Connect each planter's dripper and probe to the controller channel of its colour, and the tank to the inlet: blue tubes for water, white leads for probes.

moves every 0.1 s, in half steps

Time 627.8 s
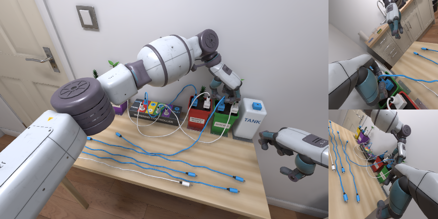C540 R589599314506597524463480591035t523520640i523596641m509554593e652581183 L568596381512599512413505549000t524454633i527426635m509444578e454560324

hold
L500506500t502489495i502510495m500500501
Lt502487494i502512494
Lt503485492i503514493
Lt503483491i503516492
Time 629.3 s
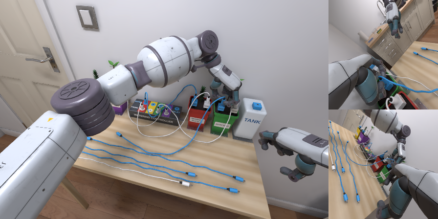C540 R589599314506597524463480591035t523520640i523596641m509554593e652581183 L568597381512599512413505549000t521452632i537427635m509444579e454561324

hold
hold
L501504502
L502504503
L502506503
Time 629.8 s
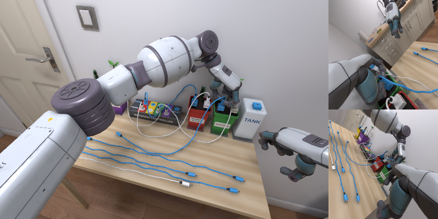C540 R589599314506597524463480591035t523520640i523596641m509554593e652581183 L568597381512599512413505549000t521452632i537427635m509444579e454561324

L502508503
L501510504
L501512504
hold
hold
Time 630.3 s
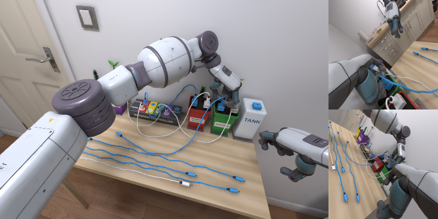C540 R588599314506597524463480591035t523520640i523596641m509554593e652581183 L568597381512599512413505549000t521452632i537427635m509444579e455561324

hold
hold
hold
L502508503t506485492i494516491
L502506503t505488494i493513493
L501506502t505490495i492511494
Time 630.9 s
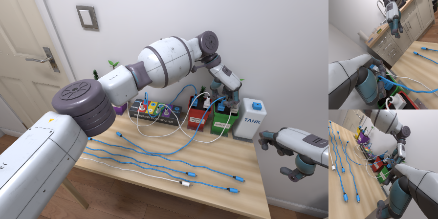C540 R588599314506597524463480591035t523520640i523596641m509554593e652581183 L568597381512599512413505549000t521452632i535427636m509444579e455561324

Lt505491496i494510494
L500506503t504492497i499511494
Li501510495
hold
Li501509496
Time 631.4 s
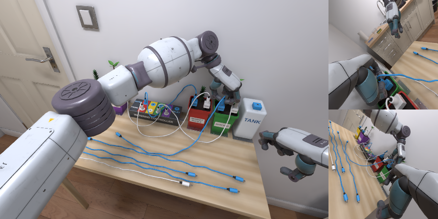C540 R589599314506597524463480591035t523520640i523596641m509554593e652581183 L568597381512599512413505549000t523454632i527426635m509444579e454561324

Lt502492497
hold
Li501508496
hold
Lt503487494i503513493m500501501
Lt504479489i504520488
L501506502t505477488i505522487
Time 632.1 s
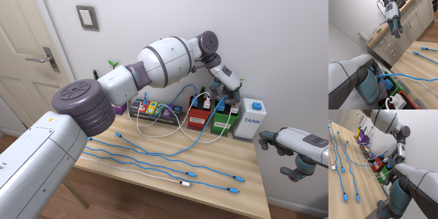C540 R589599314506597524463480591035t523520640i523596641m509554593e652581183 L568597381512599512413505549000t523453632i528426635m509445579e454561324

L501510502
L501514502m500499499
L502518503
L502524503
L501530504
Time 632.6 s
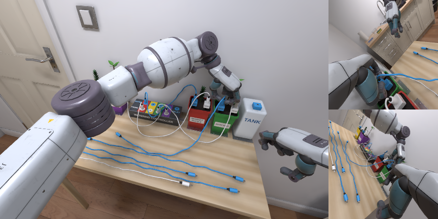C540 R588599314506597524463480591035t523520640i523596641m509554593e652581183 L568598381512599512413505549000t522453632i527425635m509444579e454562324

L501534504
L504538505
L502534503e498510501
L501528502e494506499
hold
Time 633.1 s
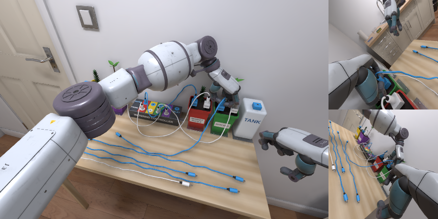C540 R589599314506597524463480591035t523520640i523596641m509554593e652581183 L568601381512599512413505549000t522452631i527426634m509444579e454563324

L500522503
hold
hold
L500516503
L498510501
L498508501
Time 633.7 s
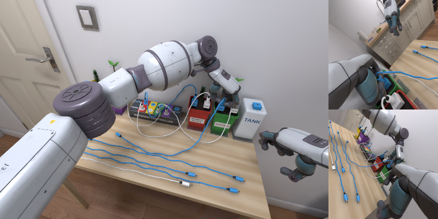C540 R589599314506597524463480591035t523520640i523596641m509554593e652581183 L568601381512599512413505549000t522452631i527426634m509444579e454563324

hold
hold
L501508502t506479489i504521489
L501506502t505486493i503516492m500501503
L501504502t503499499i501504498m500502509
Lt502509502i499496501m500500510
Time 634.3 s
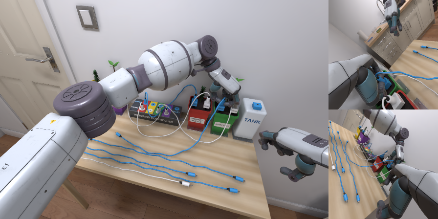C540 R589599314506597524463480591035t523520640i523596641m509554593e652581183 L569601381512599512413505549000t522454632i527426634m509446584e455563324

L498504501t502509502i499495501m500501511
Lt502509502i499494502m500499509
Lt501505501m500500508
Lt500501500
L503502500500500500500i500498501
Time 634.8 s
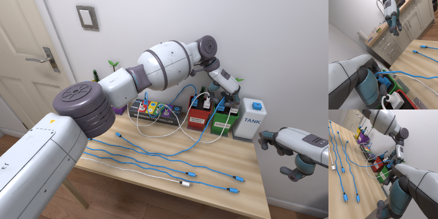C540 R588599314506597524463480591035t523520640i523596641m509554593e652581183 L568601381512599512413505549009t524463633i526421635m509446596e454563324

hold
Li499498501m499499500
Lm499499499
hold
L502498499m500500498
L502494499i499499501
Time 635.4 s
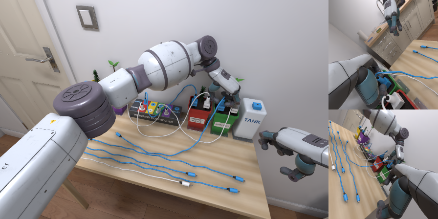C540 R589599314506597524463480591035t523520640i523596641m509554593e652581183 L568601381512599512413505550010t524463633i526421635m508445595e454563324

L502486496m500501498
L502476496
L502470496m500500498
L500468497m500500499
L500472497
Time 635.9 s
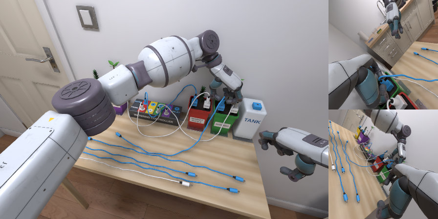C540 R589599314506597524463480591035t523520640i523596641m509554593e652581183 L569596380512599512413505550009t524463633i526421636m508445593e455560324

L502478499
L502488499
Li500500499
hold
hold
Lt500497500i500503500
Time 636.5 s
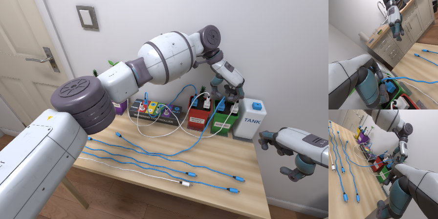C540 R589599314506597524463480591035t523520640i523596641m509554593e652581183 L569592380512599512413505550009t524463633i526421635m508446593e455559323

L500500503t500495500i500504501
Li500504501
Lt500497500i500505500
Lt500497500i501505500
Li501505500
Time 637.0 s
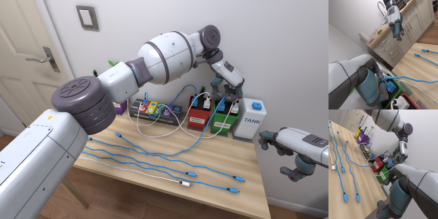C540 R589599314506597524463480591035t523520640i523596641m509554593e652581183 L569592380512599512413505550000t524458633i527428636m508446592e455559323

Lt500497500i501505500
Lt500496500i500505500
Lt500496500i500505500
L500502500t500500499i500501499
Lt501493496i502507496m500500499
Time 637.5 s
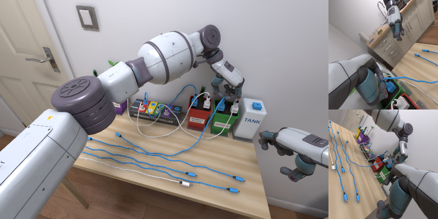C540 R589599314506597524463480591035t523520640i523596641m509554593e652581183 L569592380512599512413505549000t524455634i527432637m508446592e455559323

Lt502486493i503513492m500500496
Lt502482491i503518490
Lm500500496
Lm500500496
hold
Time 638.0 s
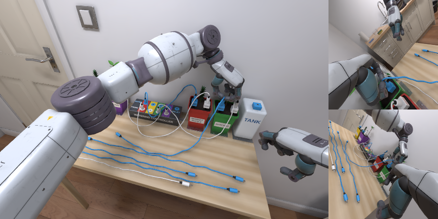C540 R589599314506597524463480591035t523520640i523596641m509554593e652581183 L569592380512599512413505549000t525454633i529433636m508446587e455559323

Lt502482490i502517489m500500496
Lm501500496
L500504500
Lm500500496
L501506502
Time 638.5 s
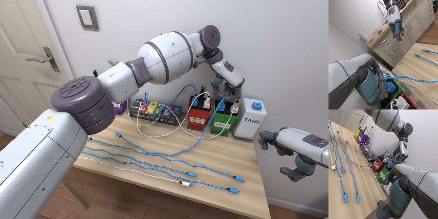C540 R589599314506597524463480591035t523520640i523596641m509554593e652581183 L569592380512599512413505549000t525454633i528433636m509445582e455559323

L501510502m500499497
L500516503e498500501
L501520504
L501526504
L502530503
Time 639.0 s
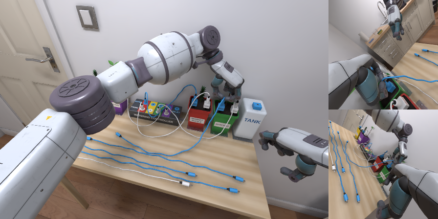C540 R588599313506597524463480591035t523520640i523596641m509554593e652581183 L569593380512599512413505549000t525454633i528433636m509444579e455558323

L501534504
L502538506
L502542506
L502544506
L501544507
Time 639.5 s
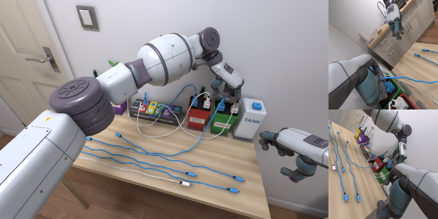C540 R588599313506597524463480591035t523520640i523596641m509554593e652581183 L569594380513598512413505549000t523455632i528433634m509444579e455559323

L502544509
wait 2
L502550509
L502556509
L502556509
hold
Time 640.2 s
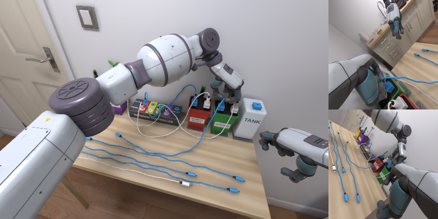C540 R588598313506597524463480591035t523520640i523596641m509554593e652581183 L568594379513598512413505549000t522454631i528432634m509444579e455560324

hold
L503560510
L503566510
hold
L503566510
Lt505486497i502515495
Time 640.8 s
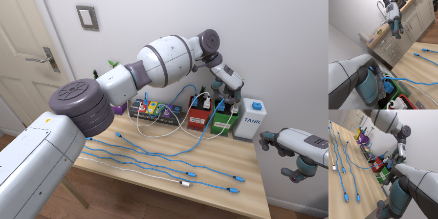C540 R588598313506597524463480591035t523520640i523596641m509554593e652581183 L569595379513598512413505549000t520451628i529435631m509444579e455561324

hold
hold
hold
L501534514
L501512514
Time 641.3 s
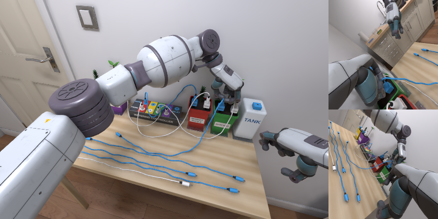C540 R588598313506597524463480591035t523520640i523596641m509554593e652581183 L569595379512598512413505550000t520450628i529436631m509444579e455561324

L501510514e499494498
L500514510
hold
hold
hold
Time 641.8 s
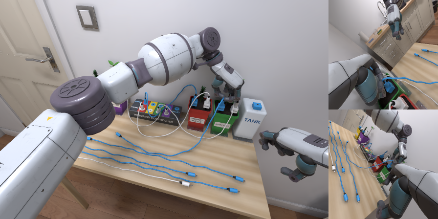C540 R588599313506597524463480591035t523520640i523596641m509554593e652581183 L569594380512599511413505550000t520450631i528436633m509444579e455559323

L499514508
L499510508
L501508507
L499506506
L499504506
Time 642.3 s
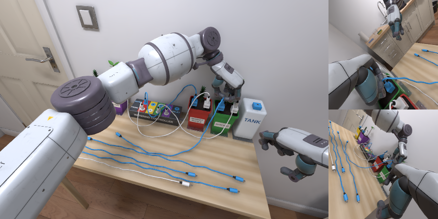C540 R589599314506597524463480591035t523520640i523596641m509554593e652581183 L569594380512599511413505550000t520451631i528436633m509444579e455559323

L499502506
L498500504t506486493i503513493
L498498504
hold
hold
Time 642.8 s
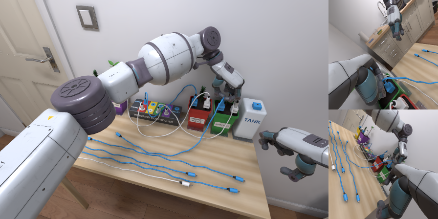C540 R589599314506597524463480591035t523520640i523596641m509554593e652581183 L569594380512599511413505550000t520451631i528437633m509444579e455559323

hold
Lt506488494i502511494m500500501
L498500504t505497498i501501498m500501506
L498500501t504507501i499490501m500501511
Lt503511502i498486502m499499510
L500502500t503513503i497485503m499499508
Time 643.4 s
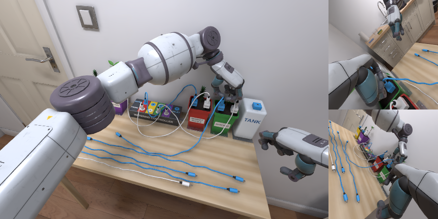C540 R589599314506597524463480591035t523520640i523596641m509554593e652581183 L569593380512599512413505549000t522453630i528427634m509445589e455558323

L497500500t503513504i497489502m500500505
Lt504513505i498493501m500501503
Lt505512505
Lt504510505
L500506500i499500500
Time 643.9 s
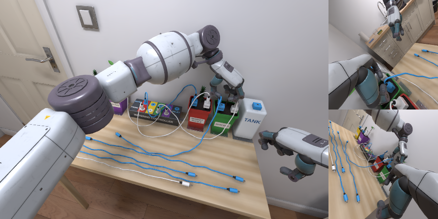C540 R588599314506597524463480591035t523520640i523596641m509554593e652581183 L568592380512599512413505549011t525464632i526418636m508446593e454558323

Li500502500
Lt501504503i500503500
L501508502i500503500
Lt501503503i500502500
Lt500502503
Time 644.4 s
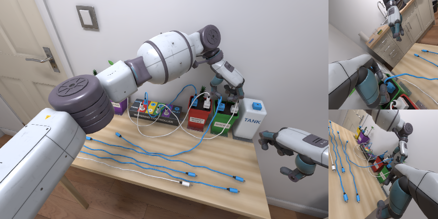C540 R588599314506597524463480591035t523520640i523596641m509554593e652581183 L568592379512599512413505549010t526464633i526421636m508446593e454558323

Li500501500
Lt500502503i500501500
Lt500502503
Lt499502503
hold
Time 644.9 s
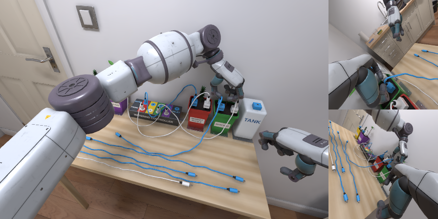C540 R588599314506597524463480591035t523520640i523596641m509554593e652581183 L568592379512599512413504549007t525462633i526423636m508446593e454558323

L501506502
L501504502
L502502503
L502500503t499502502i500500499
L501498502
L500496500t498502502
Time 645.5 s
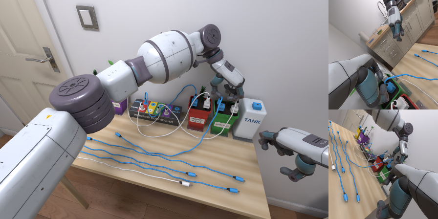C540 R589599314506597524463480591035t523520640i523596641m509554593e652581183 L568592380512599512413504549009t524463635i526423635m508446593e455558323

L502494499t499501500
L502494499t499500499
Lt500499499i499499501
Lt500498499
Lt500498499
